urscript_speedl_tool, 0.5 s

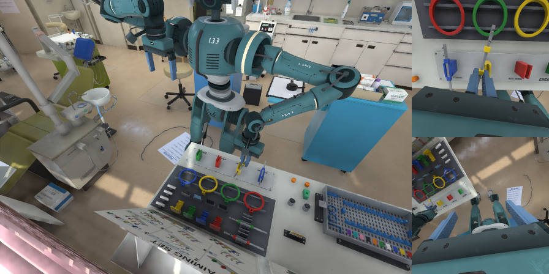R -164 305 680, 0 100 0, -78 0 63, 110. L 164 631 507, -4 99 -9, -82 2 58, 10. Base. Camera 1533, 0 69 73, 100 0 0

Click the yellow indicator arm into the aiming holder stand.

speedl(in_tool([0.000, 0.000, 0.000, 0.00, 0.00, 0.00]), a=5) # right
rq_move(0) # right
speedl(in_tool([-0.058, 0.041, 0.018, 0.01, 0.01, -0.33]), a=5) # left
rq_move(255) # left
set_base([0.000, 0.000, 0.000])
